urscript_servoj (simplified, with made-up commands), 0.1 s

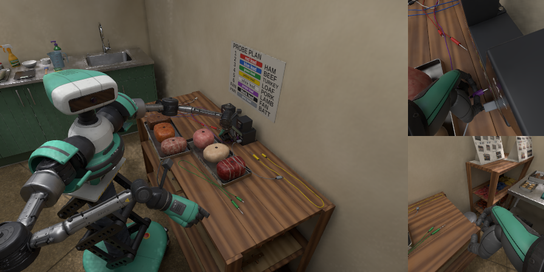R joints 107 75 -90 117 75 -54 82, 538 -213 239, 18 56 -81, 94 -35 -3, 11, tips 18 28 106, 18 66 107, 6 44 74, -10 40 66, -21 39 60. L joints 69 54 -63 63 55 -89 151, 588 498 16, 50 -7 -86, 64 -65 42, 1, tips 18 -35 106, 21 -56 108, 7 -45 63, -10 -43 55, -22 -42 50. Torso joints 264. Base. Camera 673 -717 905, -18 80 -57, 98 21 0
right: servoj([1.8648, 1.3119, -1.5764, 2.0487, 1.3090, -0.9442, 1.4299])
right: rq_move(225)
right: set_thumb([0.018, 0.028, 0.106])
right: set_index([0.018, 0.066, 0.107])
right: set_middle([0.006, 0.044, 0.074])
right: set_ring([-0.010, 0.040, 0.066])
right: set_little([-0.021, 0.039, 0.060])
left: servoj([1.2099, 0.9346, -1.1068, 1.1027, 0.9527, -1.5451, 2.6358])
left: rq_move(253)
left: set_thumb([0.018, -0.035, 0.106])
left: set_index([0.021, -0.056, 0.108])
left: set_middle([0.007, -0.045, 0.063])
left: set_ring([-0.010, -0.043, 0.055])
left: set_little([-0.022, -0.042, 0.050])
set_torso([0.264])
set_base([0.000, 0.000, 0.0000])

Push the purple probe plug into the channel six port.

right: servoj([1.8650, 1.3131, -1.5763, 2.0498, 1.3094, -0.9442, 1.4296])
right: set_ring([-0.010, 0.041, 0.066])
left: servoj([1.2270, 0.9513, -1.1068, 1.1390, 0.9437, -1.5652, 2.5990])
left: set_thumb([0.021, -0.045, 0.100])
left: set_index([0.021, -0.045, 0.101])
left: set_middle([0.007, -0.045, 0.062])
left: set_ring([-0.011, -0.043, 0.055])
